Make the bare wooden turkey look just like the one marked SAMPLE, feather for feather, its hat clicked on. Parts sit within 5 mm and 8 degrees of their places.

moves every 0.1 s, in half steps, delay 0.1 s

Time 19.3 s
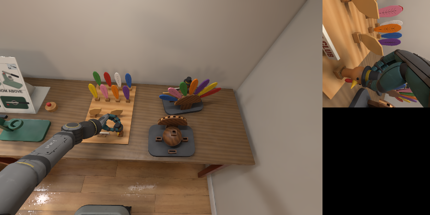C558 R460664326560580499503499600021t513524605i518558607m504558608e432578238

R501480502t499499500
Ri499494499m500493497
Rt496499499
Rt497504498
Rt498508497
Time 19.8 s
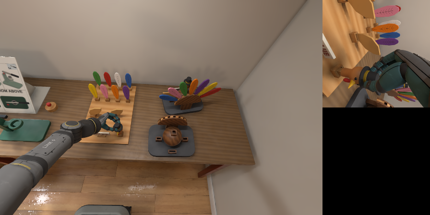C558 R460661326559580498503500600022t514519605i519555607m504553605e431577236

Rt499513497i500497499
hold
R502492499
R502478499t499504500
R512464499t499507500
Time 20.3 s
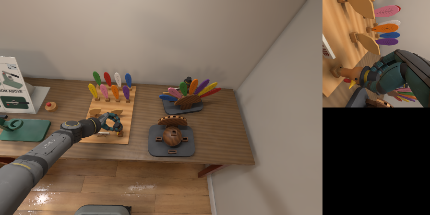C558 R460660326559580498503500600021t513522604i519556607m503555606e431576236

R528454498t499509500
R548452496t500514499e514490475
R570450492t501517497
R589452491t501519495i499496499
R605450490500498500500
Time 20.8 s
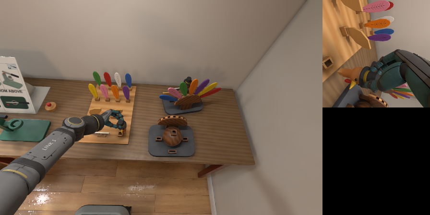C558 R467652326559580498503500600021t512522606i519556607m503555606e432574232

R614450489
R621448489
R621448489
R621446489
R621448489e567536480
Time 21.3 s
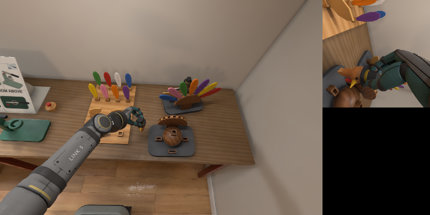C558 R493641323559581499502500600020t512524606i519558607m503557606e443577227

R620448487502498499500
R616452488
R607458489
R594470491
R578486492499498498500
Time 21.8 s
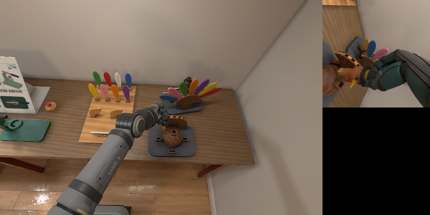C558 R517630320559581500501499600020t512524606i519558607m503557606e456587225

R557504494
R534520496
R514524500
hold
R500508500
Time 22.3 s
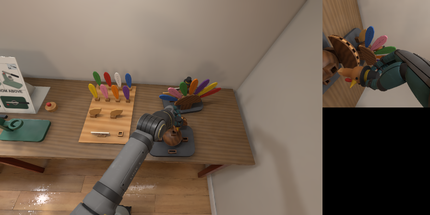C558 R526632319559580500501500600020t512524606i519558607m503557606e459592227

hold
hold
hold
R498504497502502506500
R495508493502502510500
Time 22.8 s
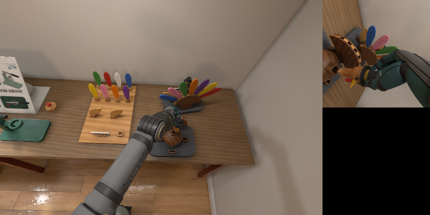C558 R526633319560580500501500600020t512524606i519558607m503557606e459592227

R495508493
hold
hold
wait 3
R500502500
R500504500
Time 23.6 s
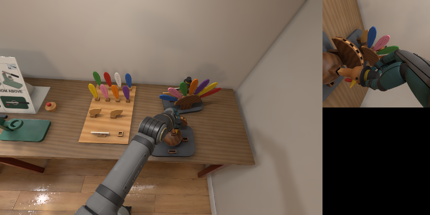C558 R526634318556583500501499600020t512524606i519558607m503557606e460593226

R500506500
R500506500
R500508500
R500508500
R498506501
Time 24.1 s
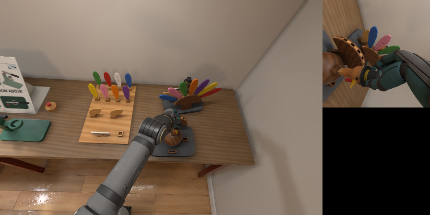C558 R526636318556583500502499600020t512524606i519558607m503557606e460593226

hold
hold
hold
R500506500
R500514500
R500522500
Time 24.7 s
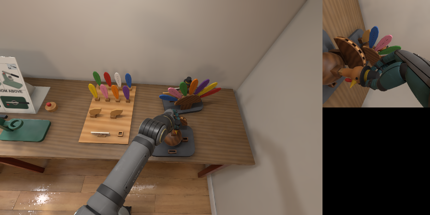C558 R526637318556583500501499600020t512524606i519558607m503557606e460593226

R500522500
hold
R498506501
hold
hold
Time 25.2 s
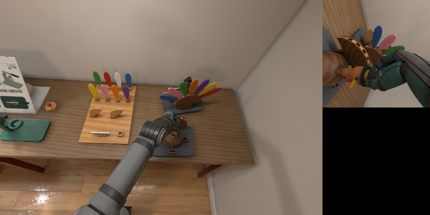C558 R526640318556583500501499600020t512525606i519558607m503557606e460593226

hold
Rt499500499i500497499m500496499
Rt501500500i500499500m500499500
Rt500499500i500501500m500501500
Ri500503500m500503500
Rt500499500i500503500m500503500
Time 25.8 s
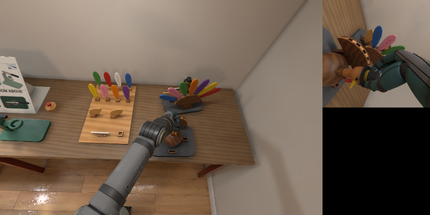C558 R526640318556583500501499600023t512522606i519559607m503557606e460593226

Rt500498500i500503500m500503500
Rt500492499i500506499m500507499
Rt500489499i499508499m500510499
Rt501491499i499506499m500507499
Rt501495500i499502500m500502500
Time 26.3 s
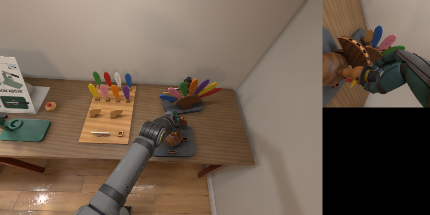C558 R526640318556583500502499600040t512514605i518566606m503567605e460593226

hold
Ri500499500
Rt500501500
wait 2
R493476500
R480456502499502498500
R451458503499502496500
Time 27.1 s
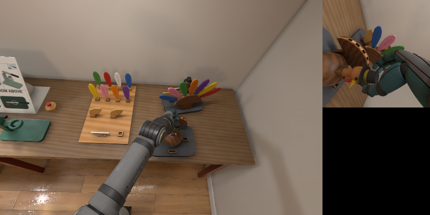C558 R525639318556583500502499600042t513512605i518567606m503567606e460593226

R421480506500500493500e459444487
R394510506499500491500e442434490
R378532507499500488500e425432501
R368544507498500487500e411436516
R365548506498500487500e406446522
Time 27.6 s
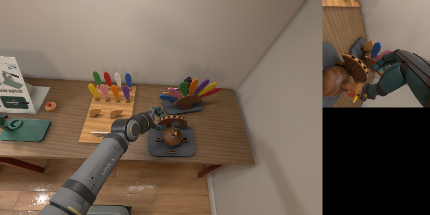C558 R507638320561579499502499600042t513512605i518567606m503567606e450581224

R365550506499500488500e411460526
R366550508501502487500e425474525
R366550508501502487500e443486523
R366550508500502486500
R366550508500500486500
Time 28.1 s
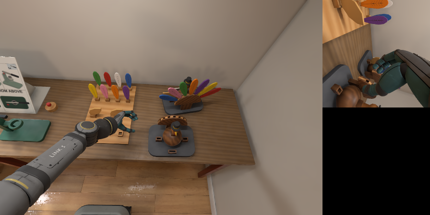C558 R479648321569572499502500600042t513512605i518567606m503567606e433573229

R366550508500500486500
R368550510500500486500
R368550510500500486500
R366550508500500486500
R366550508498500487500
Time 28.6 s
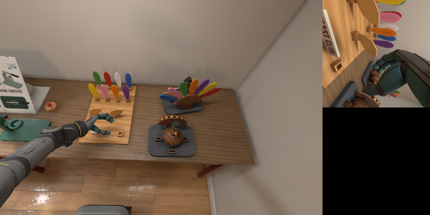C558 R451659323577564498502500600042t513512605i518567606m503567606e426575237

R371548507499502488500
R381548508500502490500e462548558
R409552505500500493500
R436556503499500496500
R467542501
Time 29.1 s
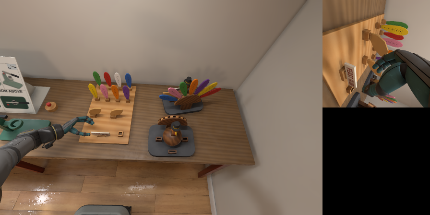C558 R426669325581558497503500600042t513512605i518567606m503567606e418584249

hold
hold
R500500500
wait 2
R504510499499500498500t500505500i500494500m500495500
R509520499
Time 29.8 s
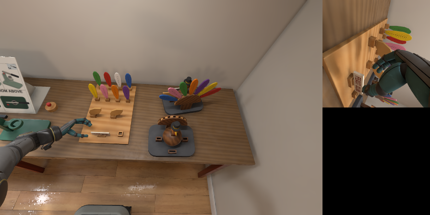C558 R423673325582558497503500600042t513512605i518567606m503567606e416588253

R514530500i500494500m500494500
R516534499t500505500i500494500m500494500
R514530500t500505500
R512526499t500502499i500497499m500499499
Rt500508498i500494498m500497499
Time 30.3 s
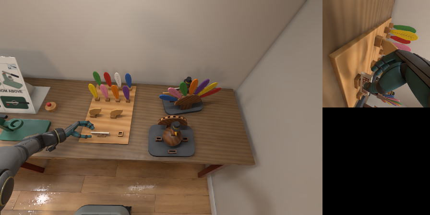C558 R426679325582557497503501600026t513519605i518558606m503558606e416592255

Rt500502500i500500499m500499500
Ri500501500
hold
Ri500501501
hold
Rt500510500i500492501m500491501
